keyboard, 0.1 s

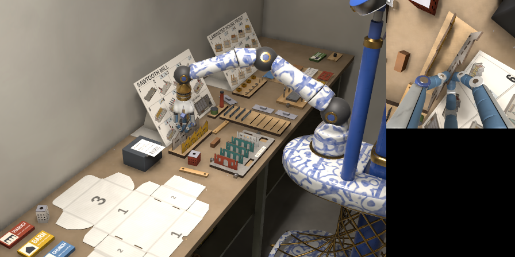R -48 1125 1799, 0 100 0, -85 0 52, 0, tips 0 -9 147, 6 5 146, -6 5 146. Base. Camera 1180, -1 53 85, 100 1 0

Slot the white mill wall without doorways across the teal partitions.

> d1 r12 s1
